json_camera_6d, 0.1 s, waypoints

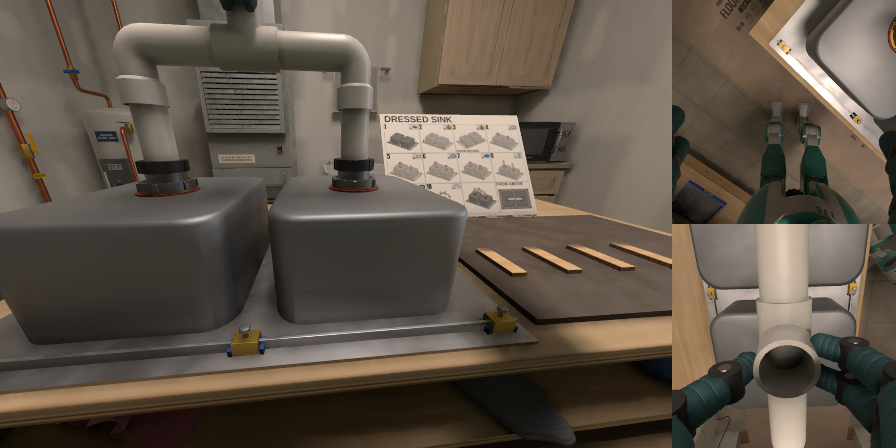R -104 -246 256, -1 94 33, 12 33 -94, 31, tips 0 -24 145, 12 25 146, -12 24 146. L -309 -182 48, 0 94 34, 70 -25 67, 126, tips 0 75 145, 12 -74 147, -12 -74 147. Base. Head -46 20. Camera 194, 0 -94 -34
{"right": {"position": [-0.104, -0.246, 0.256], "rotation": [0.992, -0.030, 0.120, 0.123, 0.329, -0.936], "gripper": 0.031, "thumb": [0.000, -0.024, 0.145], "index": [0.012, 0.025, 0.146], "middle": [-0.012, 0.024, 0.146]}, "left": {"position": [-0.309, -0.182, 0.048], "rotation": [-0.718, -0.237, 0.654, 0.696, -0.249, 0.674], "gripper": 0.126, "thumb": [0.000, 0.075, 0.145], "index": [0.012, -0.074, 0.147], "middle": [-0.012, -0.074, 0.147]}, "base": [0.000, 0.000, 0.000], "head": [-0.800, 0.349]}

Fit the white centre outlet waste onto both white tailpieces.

{"right": {"position": [-0.104, -0.242, 0.258], "rotation": [0.992, -0.029, 0.120, 0.123, 0.329, -0.936], "gripper": 0.016, "thumb": [0.000, 0.006, 0.131], "index": [0.012, -0.001, 0.136], "middle": [-0.012, 0.000, 0.137]}, "left": {"position": [-0.309, -0.182, 0.048], "rotation": [-0.718, -0.238, 0.654, 0.696, -0.246, 0.674], "gripper": 0.126, "thumb": [0.000, 0.075, 0.145], "index": [0.012, -0.074, 0.147], "middle": [-0.012, -0.074, 0.147]}, "base": [0.000, 0.000, 0.000], "head": [-0.794, 0.345]}
